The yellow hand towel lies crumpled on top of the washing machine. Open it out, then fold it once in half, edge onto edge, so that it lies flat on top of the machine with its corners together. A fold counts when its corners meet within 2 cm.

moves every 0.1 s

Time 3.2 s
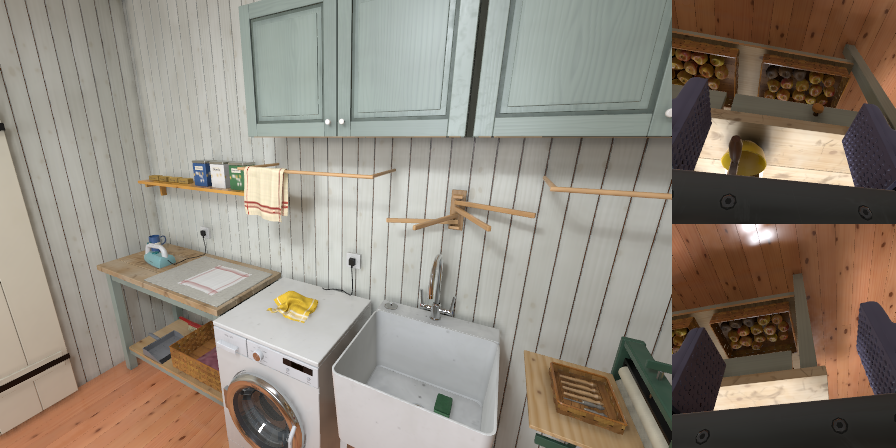C516 R534674290500600500588500452094e591634232 L424673318500600500588500452094e363634264 E529516

hold
B501500501
B503500504
B506500507
B509500511
B513500515
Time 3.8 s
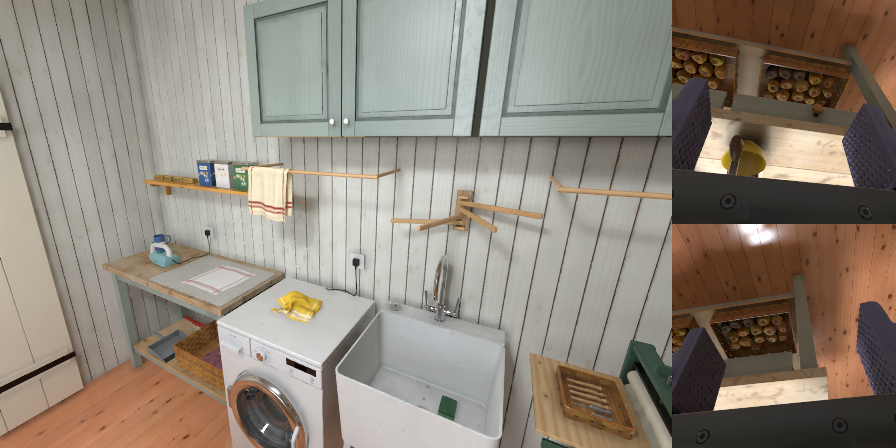C516 R534674290500600500588500452094e591634232 L424673317500600500588500452094e363634264 E529516

B516500519
B519499523
B523499527
B527498530
B530497533
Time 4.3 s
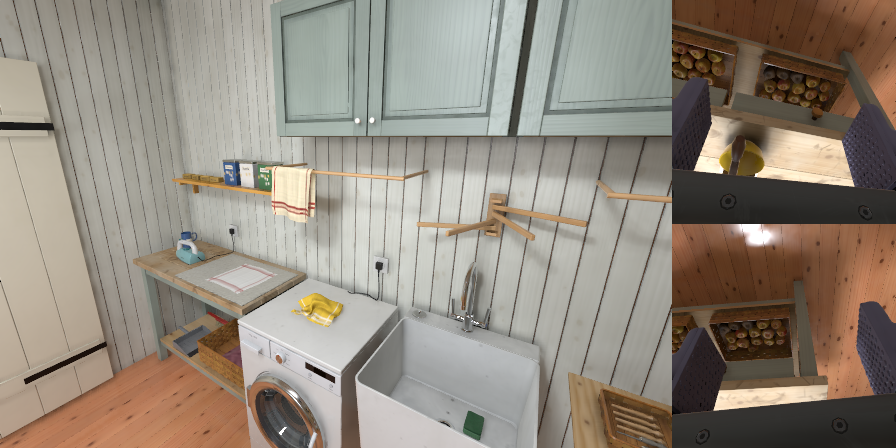C516 R534674290500600500588500452094e591634232 L424673317500600500588500452094e363634264 E529516

B533497537
B537496540
B541493543
B544491546
B548490549
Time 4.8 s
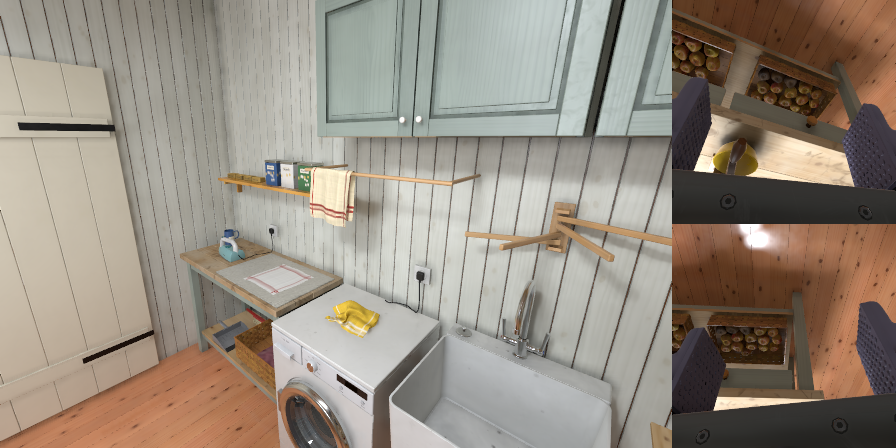C516 R534674290500600500588500452094e591634232 L424673317500600500588500452094e363634264 E529516

B551487551
B554483554
B557481556
B560478559
B561474560
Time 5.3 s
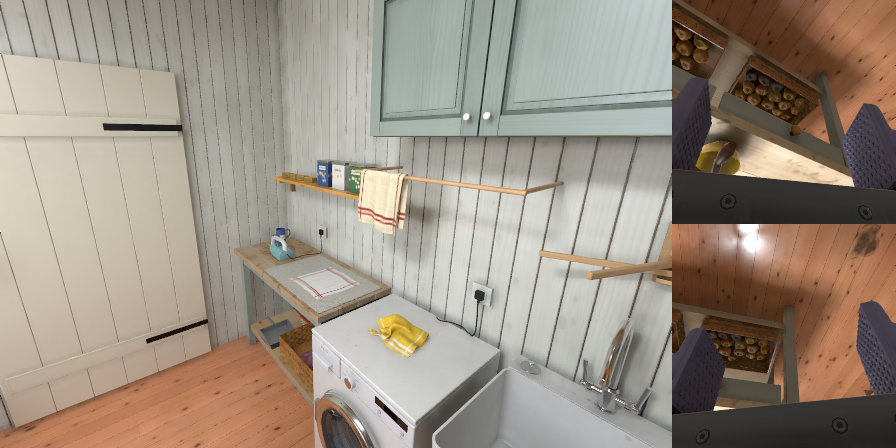C516 R534674290500600500588500452094e591634232 L424673318500600500588500452094e363634264 E529516

B562469562
B563466563
B564462564
B564458566
B563454567
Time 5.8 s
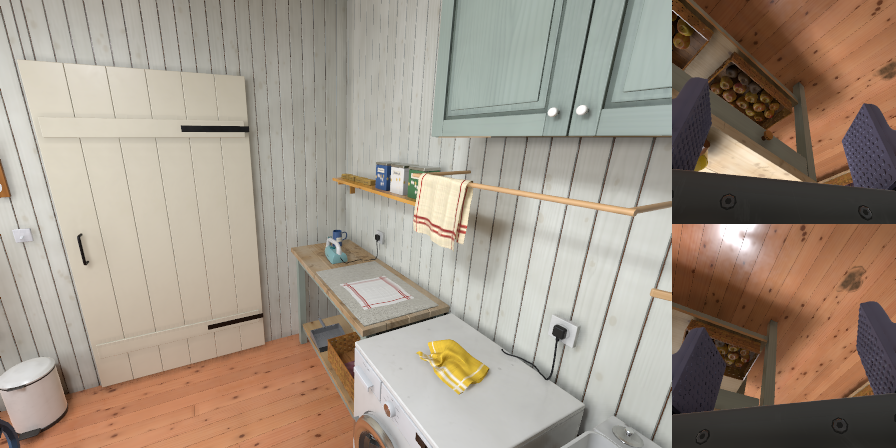C516 R534674290500600500588500452094e591634232 L424673318500600500588500452094e363634264 E529516

B561451567
B559447567
B557444567
B554442567
B551440567
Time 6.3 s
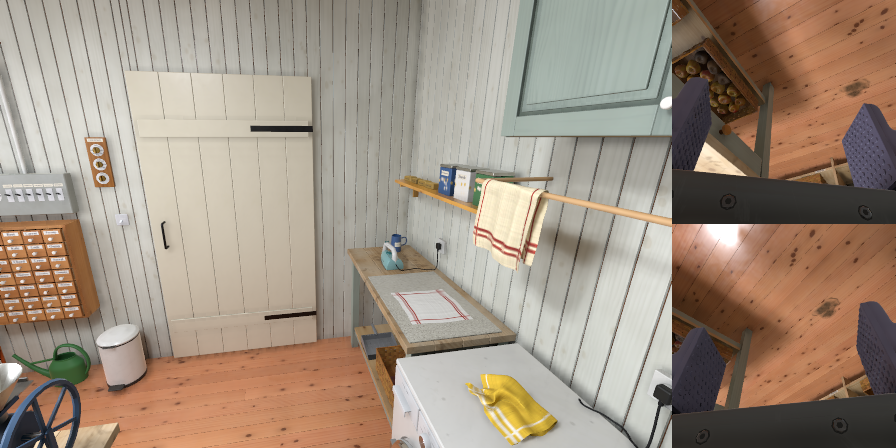C516 R534674290500600500588500452094e591634232 L424673318500600500588500452094e363634264 E529516

B546439566
B543437567
B539436566
B535437564
B531438562
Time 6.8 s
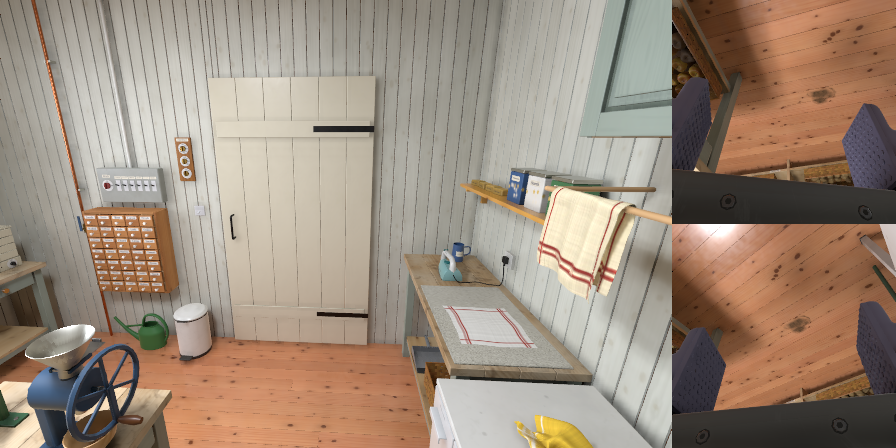C516 R534674290500600500588500452094e594634234 L424673318500600500588500452094e365634261 E529516

B527439560
B522441558
B519444557
B515447555
B512450552
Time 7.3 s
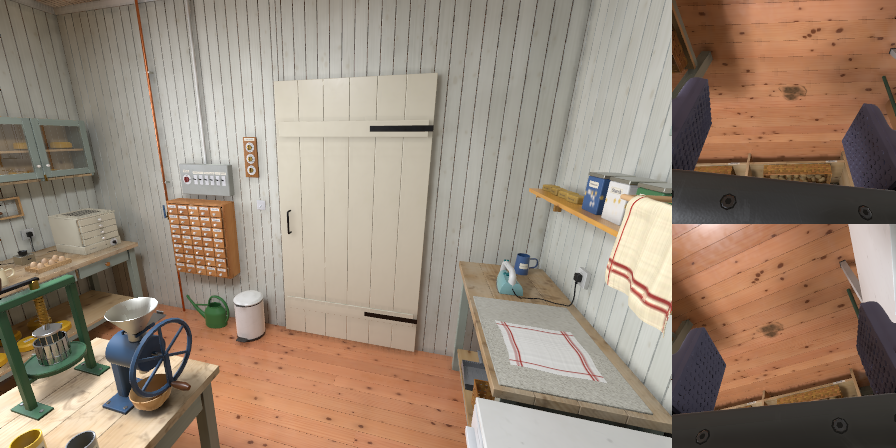C516 R534674290500600500588500452094e591634232 L424673318500600500588500452094e363634264 E529516

B510453549
B508456547
B505459544
B503462541
B502466538
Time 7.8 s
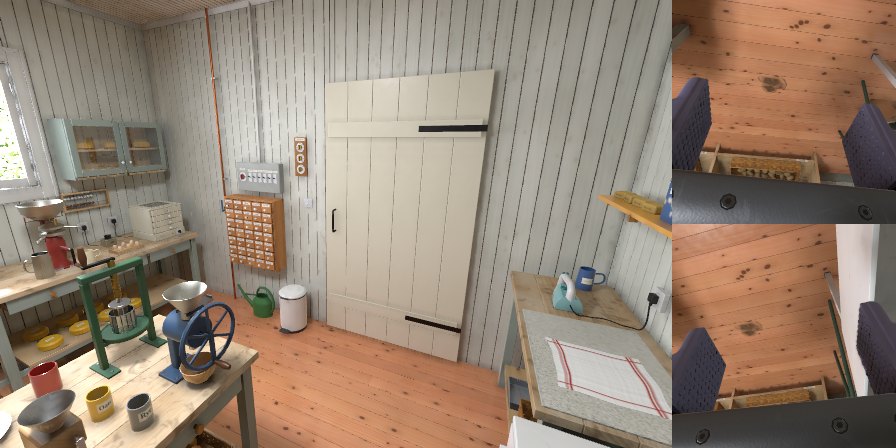C516 R534674290500600500588500452094e592634232 L424673318500600500588500452094e363634261 E529516

B501470535
B500474531
B500477527
B500481524
B499484520
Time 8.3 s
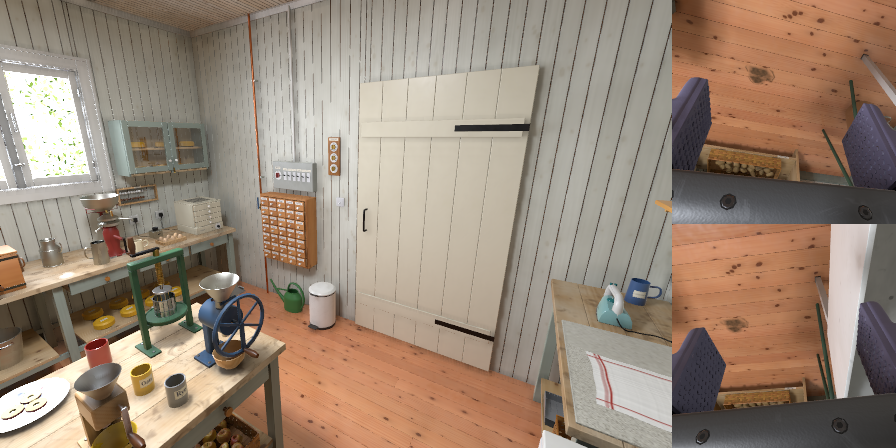C516 R534674290500600500588500452094e591634232 L424673317500600500588500452094e363634264 E529516

B498487517
B499492513
B500498509
B500500505
hold
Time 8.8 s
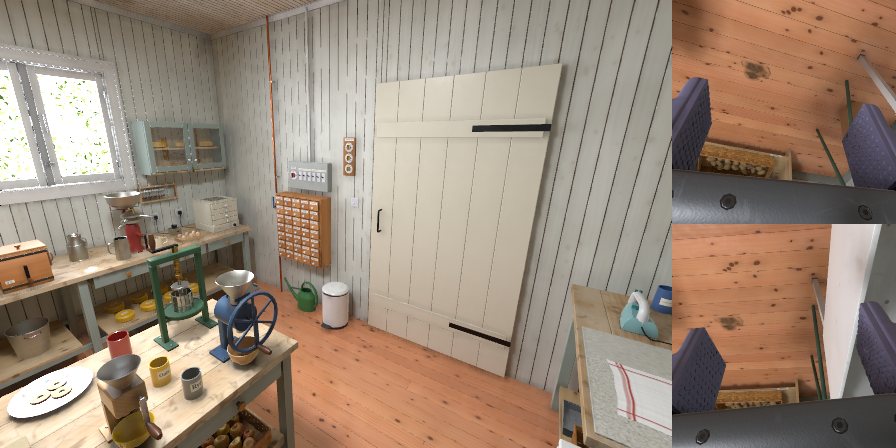C516 R534674290500600500588500452094e591634232 L424673318500600500588500452094e363634264 E529516

hold
hold
hold
hold
hold
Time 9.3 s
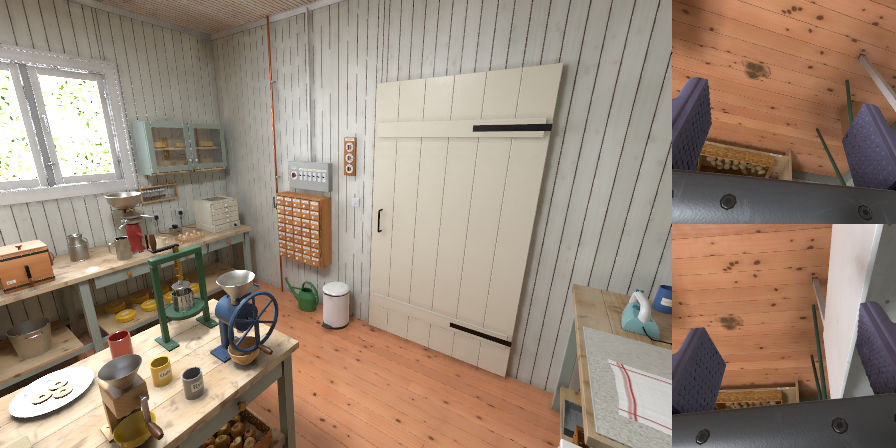C516 R534674290500600500588500452094e591634232 L424673318500600500588500452094e363634264 E529516

hold
R500501500 L500501500
R500504500e500504500 L500504500e500504500
R500510500e500510500 L500510500e500510500
R500515500e500516500 L500515500e500516500
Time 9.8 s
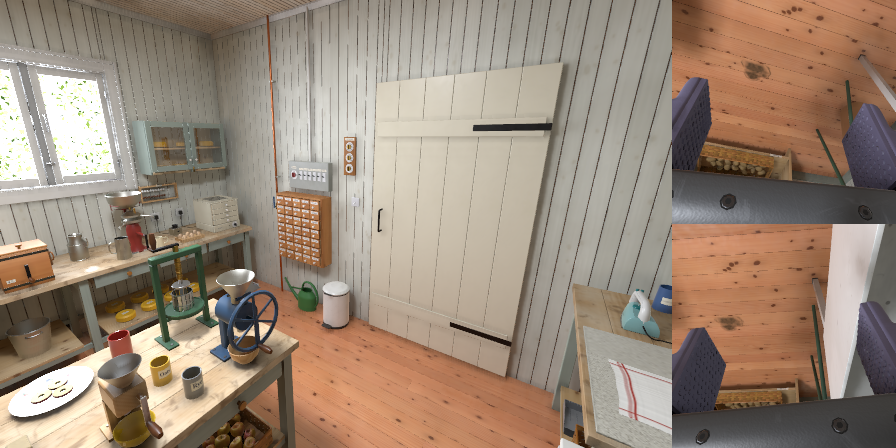C516 R534674290500600500588500452094e591634232 L424674318500600500588500452094e363634264 E529516

R500520500e500520500 L500519500e500520500
R500524500e500522500 L500524500e500522500
R500528500e499525499 L500528500e501524499
R500525500e499524499 L500526500e500523499
R500522500e500522500 L500522499e500522500
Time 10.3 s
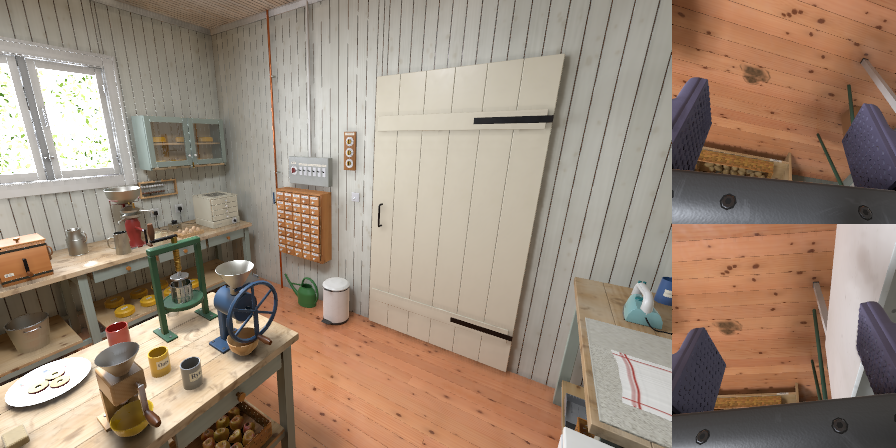C516 R534676290500600500588500452094e591635231 L424675318500600500588500452094e363634263 E529516

R500521500e501521500 L500520500e500522500
R500522500e500522500 L500521500e500522500
R500522499e500522500 L500523500e500522500
R500522500e500522500 L500523500e500522500
R500521500e500522500 L500521500e500522500
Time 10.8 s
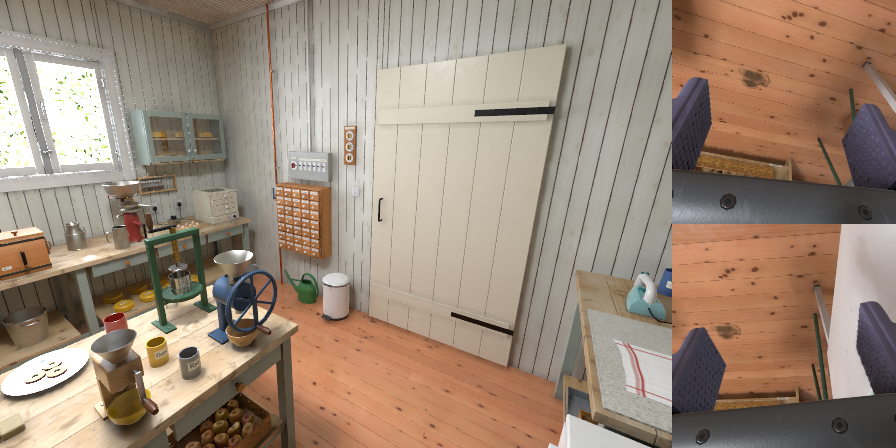C516 R534676290500600500588500452094e591635231 L424675318500600500588500452094e363634263 E529516

R500522500e500522500 L500521500e500522500
R500523500e500522500 L500522500e500522500
R500523500e500522500 L500523500e500522500
R500522500e500522500 L500522500e500522500
R500521500e500522500 L500521500e500522500
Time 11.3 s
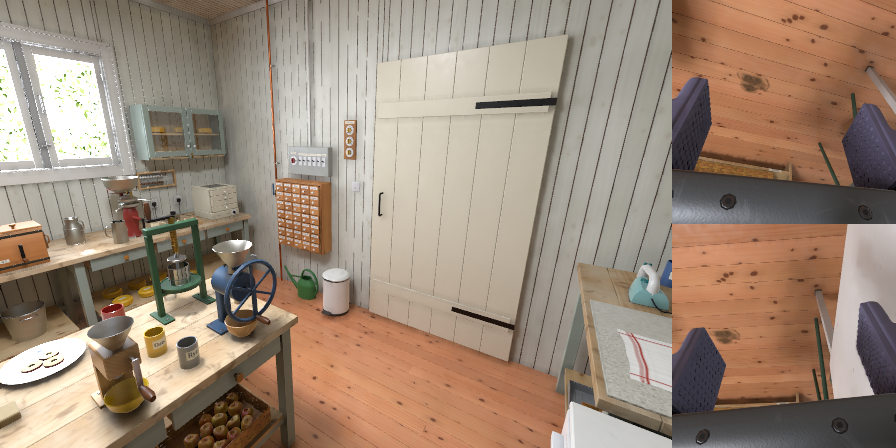C516 R534676290500600500588500452094e591635231 L424675318500600500588500452094e363634263 E529516

R500520500e500521500 L500520500e500521500
R500520500e500521500 L500521500e500521500
R500521500e500521500 L500521500e500521500
R500521500e500521500 L500521500e500521500
R500521500e500521500 L500521500e500521500
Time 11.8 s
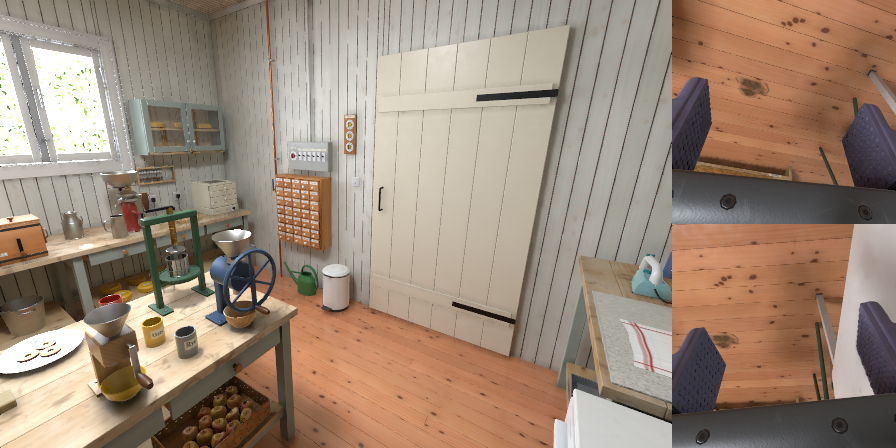C516 R534676290500600500588500452094e591635231 L424675318500600500588500452094e363634263 E529516

R500519500e500520500 L500519500e500520501
R500515500e501518501 L500515500e499518501
R500509500e501513501 L500509500e499513502
hold
hold
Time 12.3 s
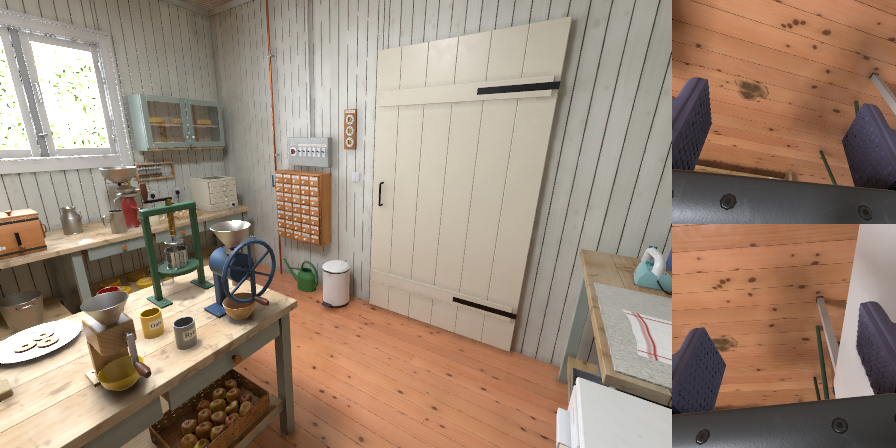C516 R534674290500600500588500452094e591634232 L424673317500600500588500452094e363634264 E529516

hold
hold
R500501500
L500501500 E498501
E483509
E455525
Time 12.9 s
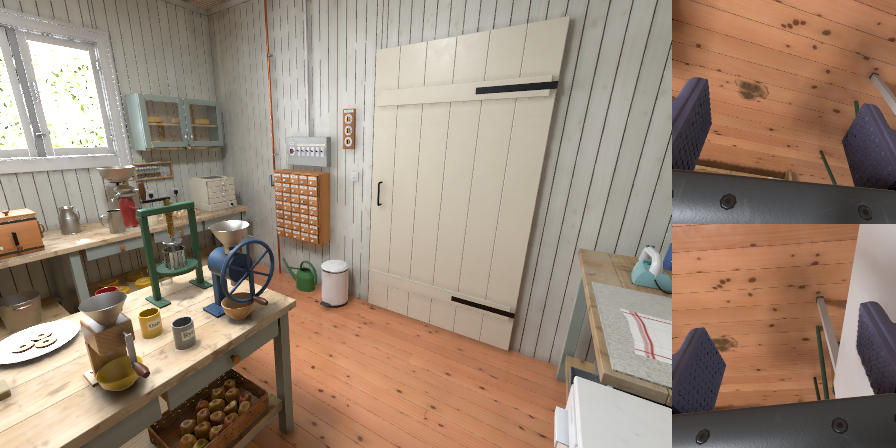C516 R533674291500600500588500453094e591634233 L423673317500600500589500453094e362634262 E528516

E420545
E388562
E367573
E361576
E372571
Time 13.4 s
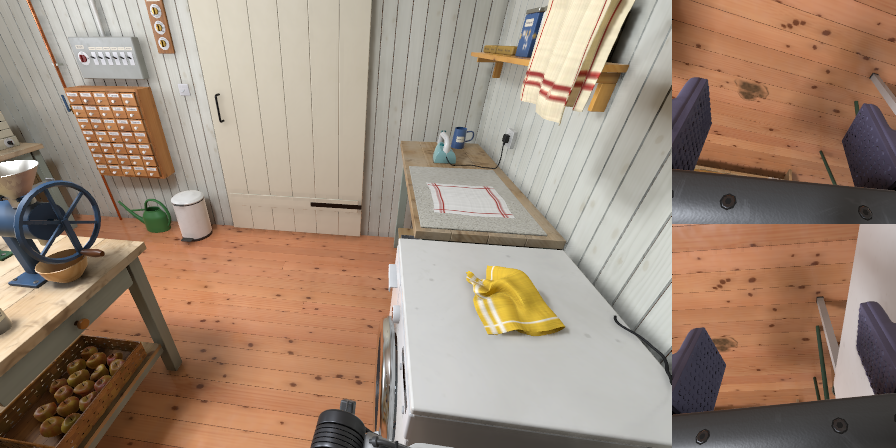C533 R495667299500600500600500506094e574627280 L387666264500600500600500506094e364627186 E497533

E397557
E433538
hold
hold
hold
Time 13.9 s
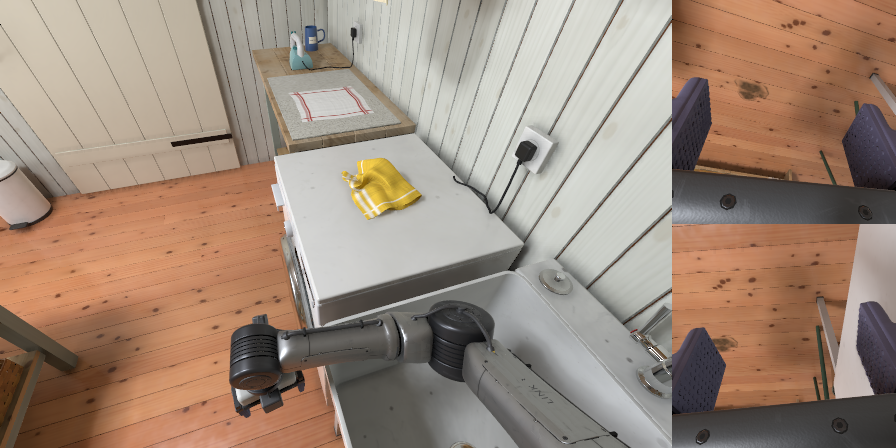C545 R470662294500600500591500541094e551623305 L382662223500600500591500541094e388622142 E476545

hold
hold
hold
R502494506500505500500 L504498506500503500500
R504487513500510500500 L508496514500506500496
R507476525500519501500 L515492526500512500500
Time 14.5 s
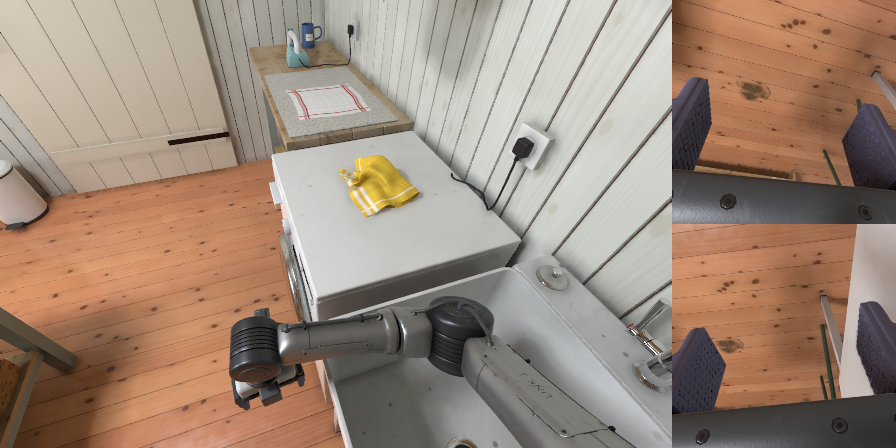C545 R470660297500600500593500536094e551622306 L383661225500600500592500538094e387622144 E475545

R510468534501527501495 L520488536500516500493e486500536
R512464540501532501500e513478514 L524486542501519500500e483496543
R513464542500533501493e514472516 L524486542501519501490e484494546
R514466542500534502500e514473515 L525486542500520500500e488497548
R515469541501534501500e515472513 L525486542500520500497e490494550
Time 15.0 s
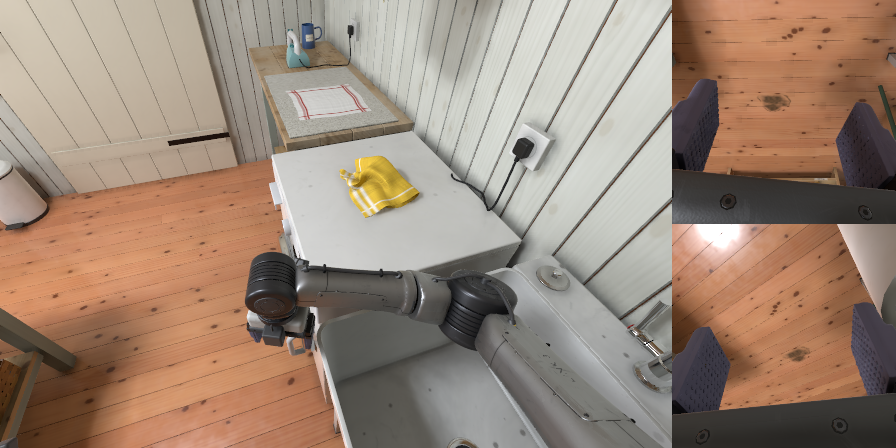C545 R476642316498600501598502482087e558611312 L395654245499600500600501507084e380622166 E475545

R516472540501533501500e513475511 L526486542500520500500e491490550
R516474541501533501496e512481508 L525486542501520500497e493488550
R517477540500534502500e510488505 L524486542501520500500e497489551
R518479540500534502500e510485505 L525486541500519500497e501489550
R518482539501533501500e510484505 L525485542500519500500e503486550
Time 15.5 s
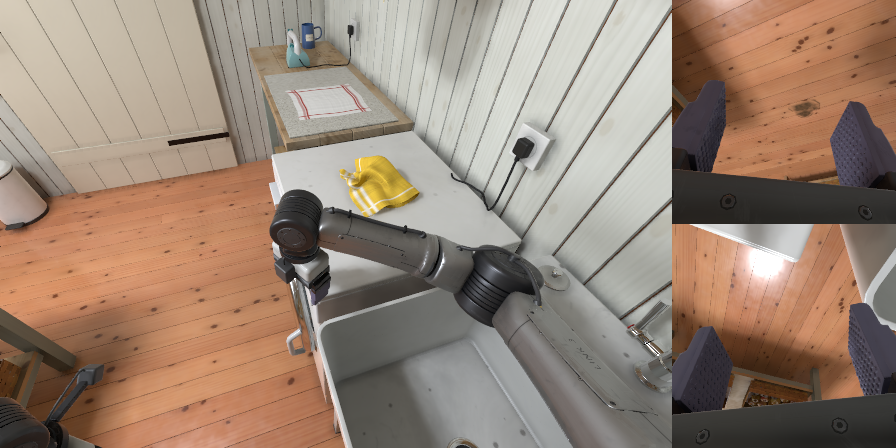C545 R485629337497600503570504429083e563601316 L408647267499600501596501471075e378616192 E475545

R519484540501533501496e507486504 L525486542501520500497e506487549
R519487539501534501500e506491503 L525486542501520500500e508484548
R520489539501534501500e504492502 L525486542500520500497e512486548
R520492538501534501500e503492502 L525486542500519500500e515487547
R521493538501533502495 L525486542501519500497e515482544
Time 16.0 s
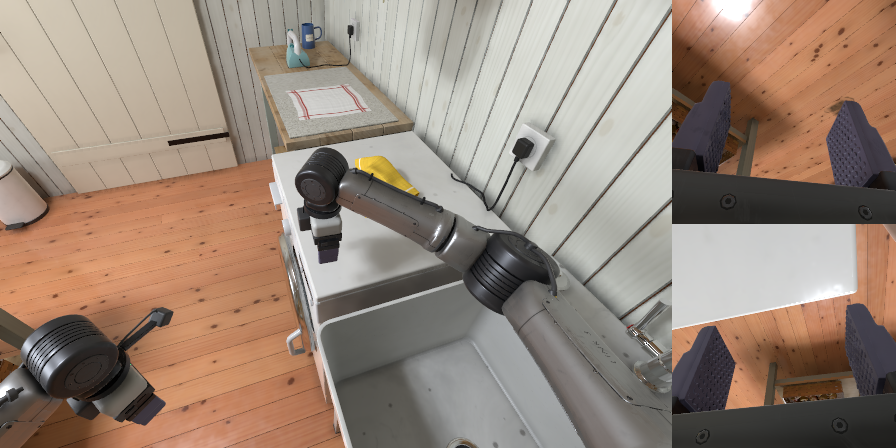C545 R495622357498600506516506402079e566595318 L420640288499600501580501440069e383609217 E475545

R521496538501533502500 L525486542501520500500e518481543
R521498538502533503497 L524485542501520501497e522483542
R521501538504532506500 L525486542501520501500
R522503538507531509497 L525486541501519500497
R520506533508527509500 L523488536500517500500
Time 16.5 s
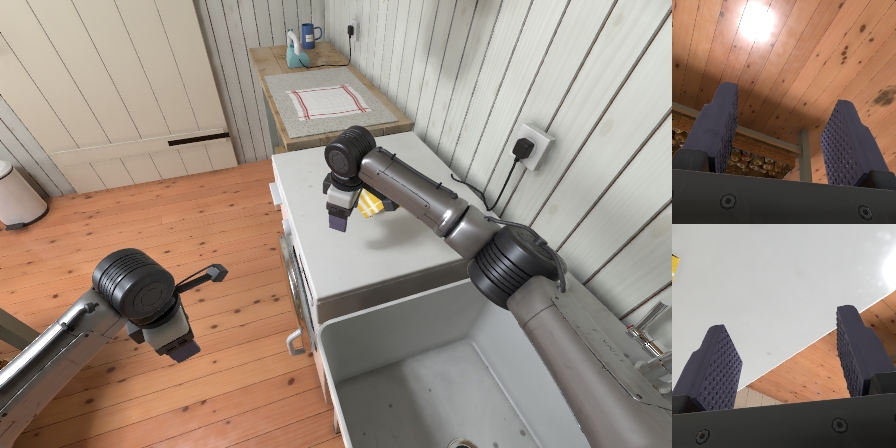C545 R506622377494599513458509410068e568594318 L433632310499600503554503416060e394601239 E475545

R517506528507522508500e501520495 L519490530500514500500
R515506525506520507496e486534491 L516491527501512500497
R516510526506521507500e476541487 L516490528501513500500
R519513529507524508500e470536487 L517490530501515501500
R524516533507526509497e466530486 L517491529500514501500
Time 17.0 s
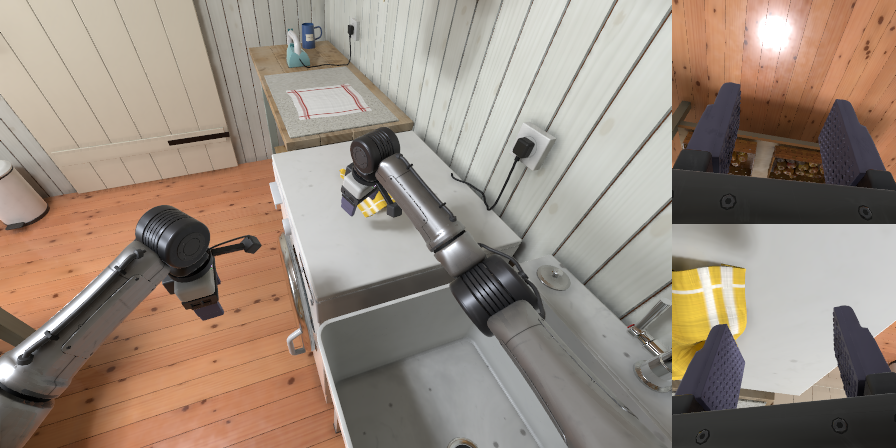C545 R515625392488595528425509435064e561608314 L443627326499600503531503405057e407594252 E475545

R526517534508527509500e462521487 L514493522500510500500
R524518530507525507500e464512488 L508495514500506500500
R517515521505519505500e472503493
R510510512503512503500e482500496 L500499501
R504504506e491499498 L501500500501500500500
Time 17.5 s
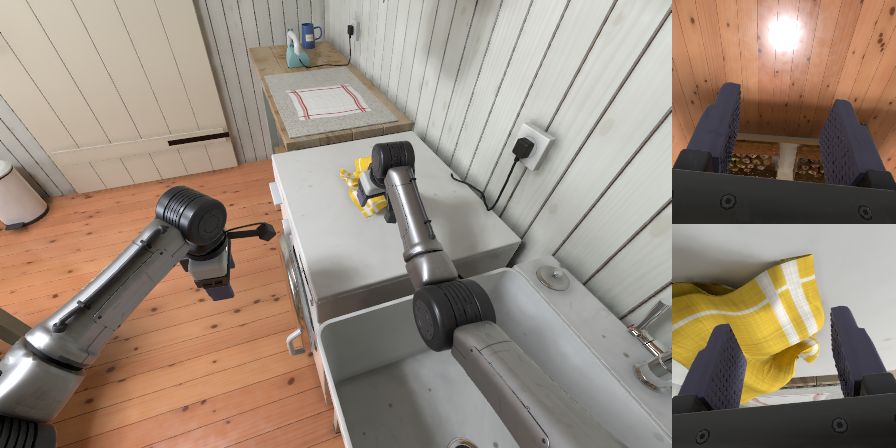C545 R525633405489591540405503468061e546613309 L446625332499600503521503402057e414591257 E475545

hold
L500501500
hold
hold
R498505502
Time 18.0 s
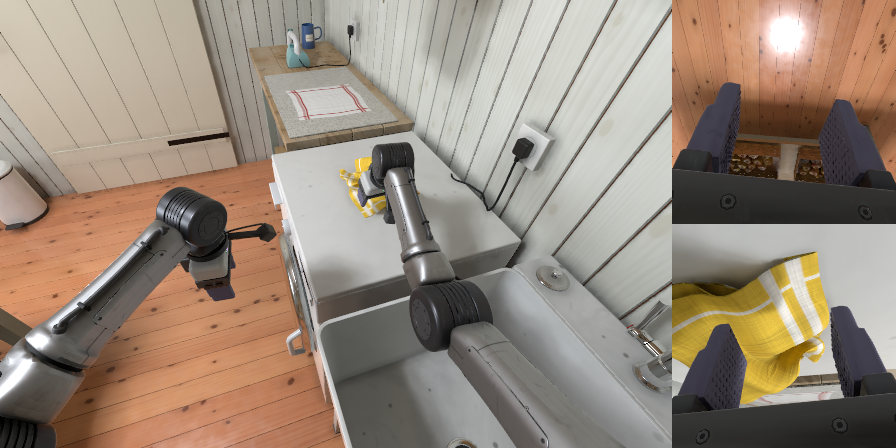C545 R525633406490591541405504469061e545613309 L446625332499600504521504402057e414591257 E475545

R496510505
R495517507
R495521507
R497520504
R499514501
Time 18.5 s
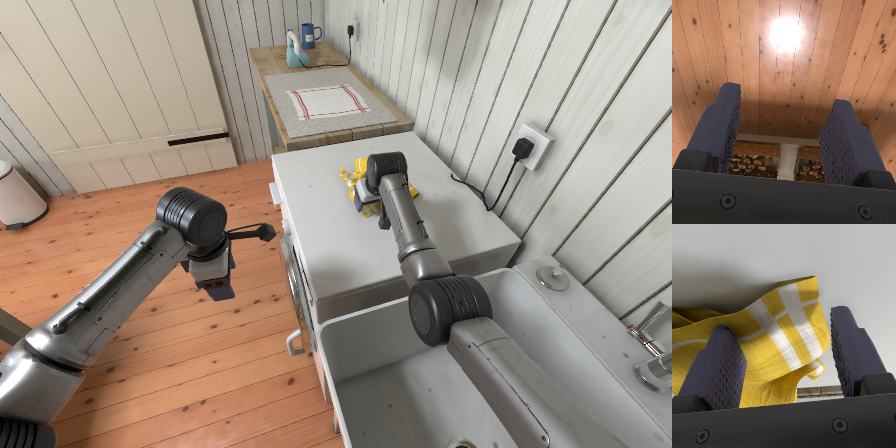C545 R523642408490591541405504469061e545610310 L446625332499600504521504402057e414591257 E475545

R500510500
R500509500
R500506500
R500503500500500500497
R500503500500500500509
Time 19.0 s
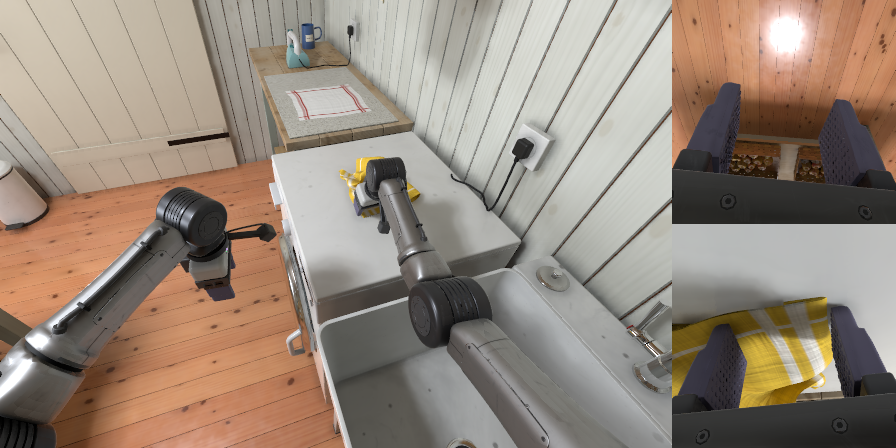C545 R523644408490591541405504469061e545611310 L446625333499600504521504402057e413591257 E475545

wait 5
R500503500500501500497
R500502500500501500490
hold
R500502499500500501490
R500502499500500501480
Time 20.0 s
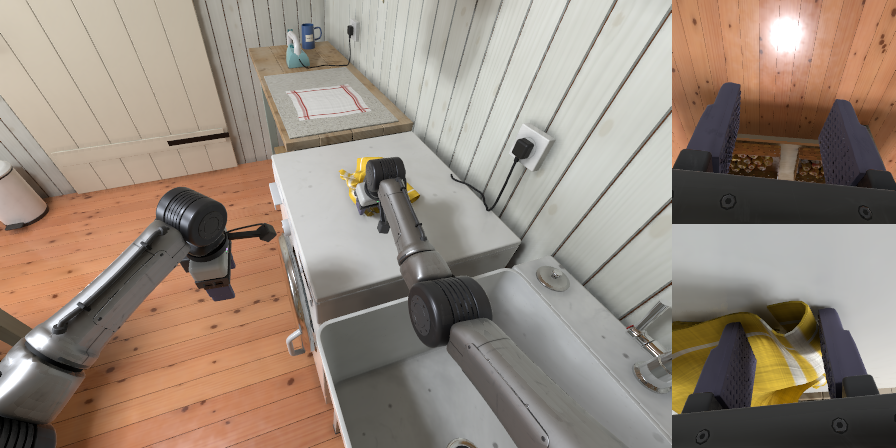C545 R523644409491591541405504469046e545611310 L446625333499600504521504402057e413591257 E475545

hold
R499502499
R499502499500500500497
R499502499500500500490
hold
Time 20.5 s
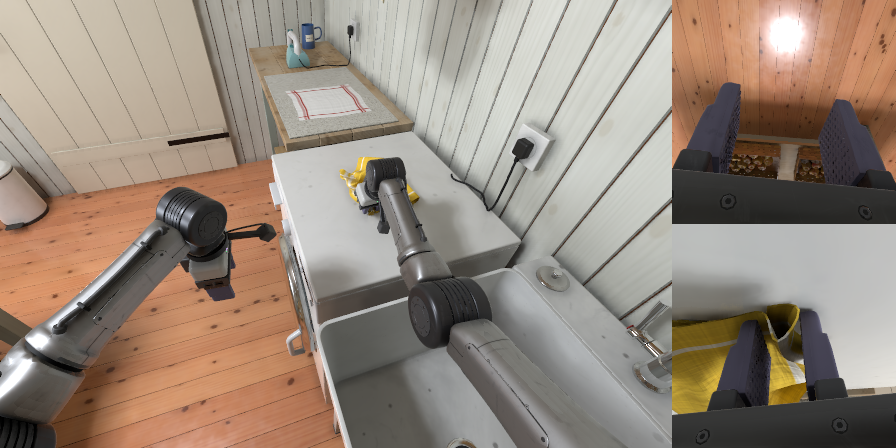C545 R523644409490590542405504469025e545611310 L446625333499600504521504402057e413591257 E475545

R500502499499500500509
R500502499499500500490
R500502499500500500490
R500502499500500501490
R500502499500500501485
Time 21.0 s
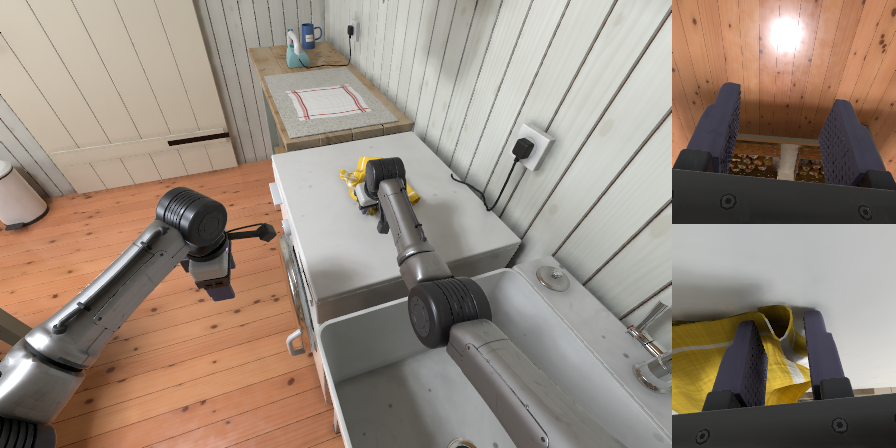C545 R523644408490590542405504469024e545611310 L446625333499600504521504402057e414591257 E475545

hold
hold
hold
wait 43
R501503499500499500493
R501503499500499500493
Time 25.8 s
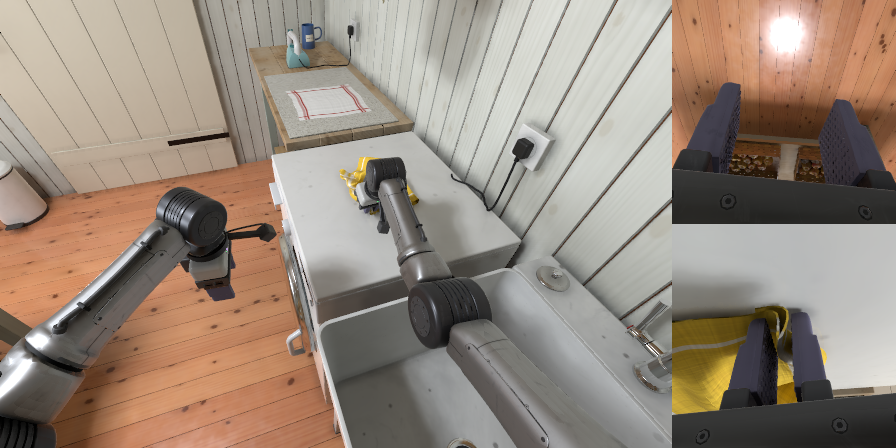C545 R523644408490590542405503469014e545611310 L446625333499600504521504402057e414591257 E475545

R501503499499500500493
R501503499499501500494
hold
hold
hold
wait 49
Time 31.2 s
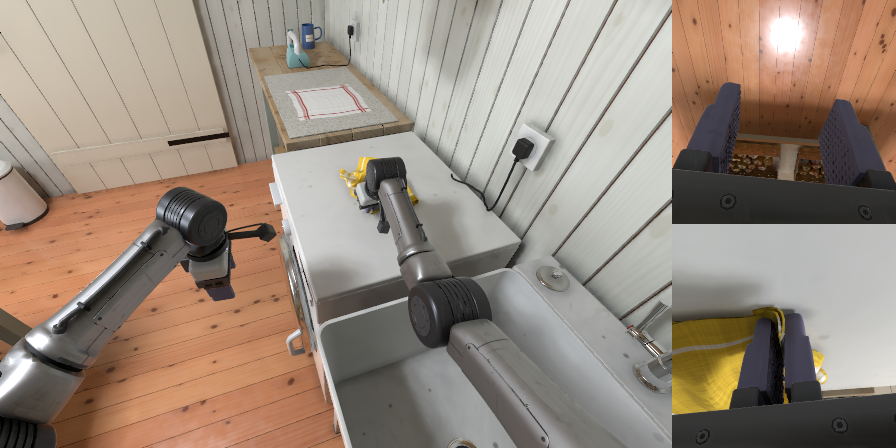C545 R523644408490590541405503469006e545611310 L446625333499600504521504402057e414591257 E475545

R497499495501497501500
R493495489501495502500e491516490
R489492482503493503495e485524483
R486490476504491503500e485529479
R484491470506489502500e483533473
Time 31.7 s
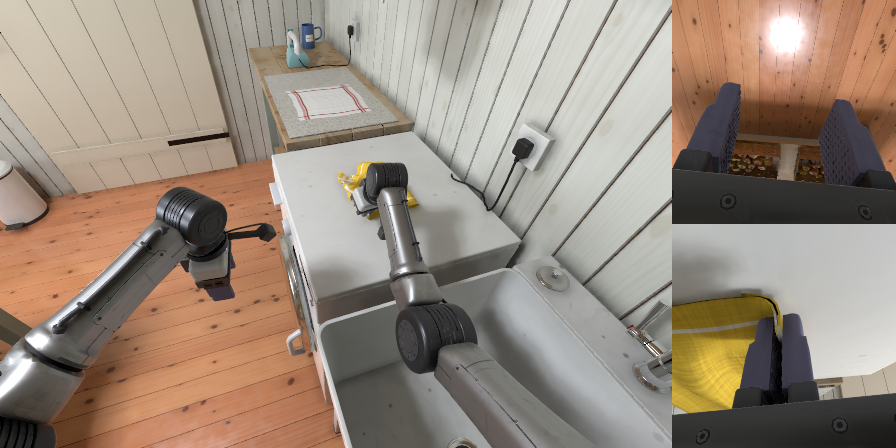C545 R519641402482588543408501460004e540620304 L446625333499600504521504402057e414591257 E475545

R484493465507487501500e482534470
R484495462507487500500
R484495461507487500500
R485495462507487500500
R485495463506486500500
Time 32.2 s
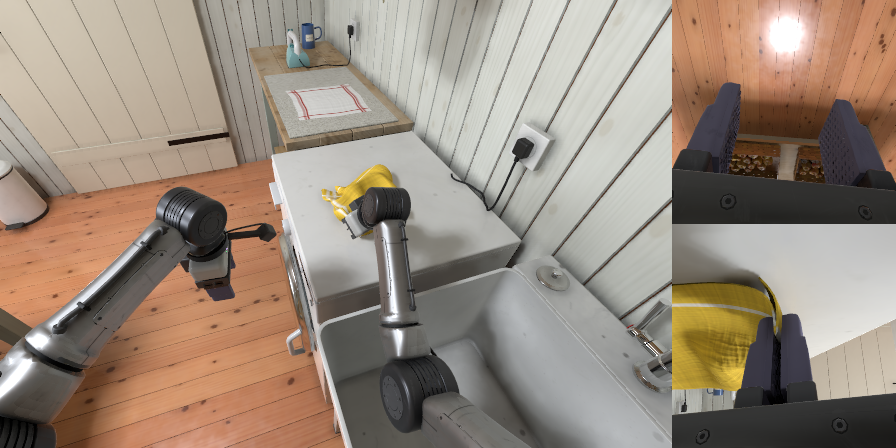C545 R511637381470582550421507440003e534637288 L446625332499600503521503402057e414591257 E475545

R486496463505485500500
R487496463505485500500
R488496462505485500500e503519477
R488495462505486501500e504518478
R489496462505486501500e508517479
